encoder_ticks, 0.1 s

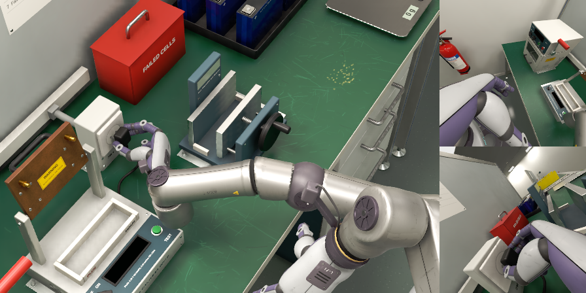R joints -14 77 35 74 -65 1, 826 -205 927, 96 -14 -25, -13 -99 4, 31, tips 15 27 136, 25 75 138, 5 74 137, -11 28 70. L joints -61 -3 103 -37 93 153, 336 124 1226, 42 -47 -78, -18 -88 44, 106, tips 17 12 136, 28 -115 137, 6 -116 138, -18 -116 134. Camera 200 662 2227, 25 -56 -79, -92 -39 -1
1885,2920,2441,2891,1309,2063,31,15,27,136,25,75,138,5,74,137,-11,28,70,1350,2008,3220,1626,3106,3791,106,17,12,136,28,-115,137,6,-116,138,-18,-116,134

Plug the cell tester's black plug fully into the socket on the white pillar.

1884,2932,2420,2897,1313,2057,15,22,42,132,24,68,136,5,66,134,-11,28,70,1350,2008,3220,1626,3105,3791,106,17,12,136,28,-115,137,5,-116,138,-18,-116,134
